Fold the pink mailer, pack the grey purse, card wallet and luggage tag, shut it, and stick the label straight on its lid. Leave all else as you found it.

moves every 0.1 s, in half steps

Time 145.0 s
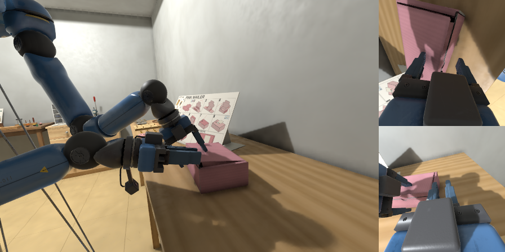C511 R504537345594521525526498404020e372537310 L501552378543590511413544478078e406524400

L498526500
hold
L500506500
hold
hold
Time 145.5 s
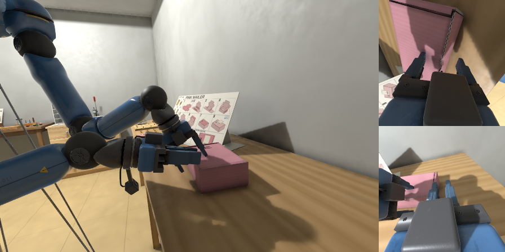C511 R504537345594521525526498404020e372537310 L501554378543590511413544478078e405525401

R511498504495488503500 L500478500
R523494510488474508497 L499454506
R526490513486468508500 L501438529501498494500
R524488515486468508500 L500440555504496489500
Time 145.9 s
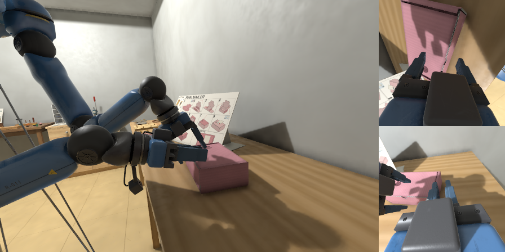C511 R508536347588527538541493409017e379538312 L501546381544589511414546478078e406524401

R524488515486468508500 L499450581507496485500
R524490513486466508496 L498462601508494481500
R522492512486466510500 L498468608508494479500
R522490512486468510500 L496470607508494479500
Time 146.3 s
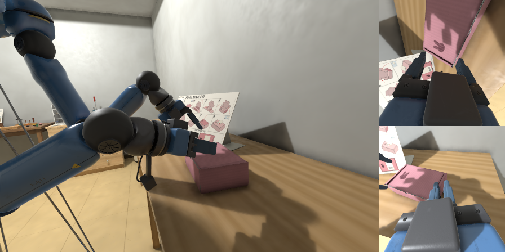C511 R513533350574537556563488424013e394538314 L500537401555581517422558477078e401528408

R523492510486468510500 L495470605510494477500
R523492510486468508497 L493472604510494477497
R523490508486468508500 L485480605508494481500
R521490508486468510500 L477488604507496485500
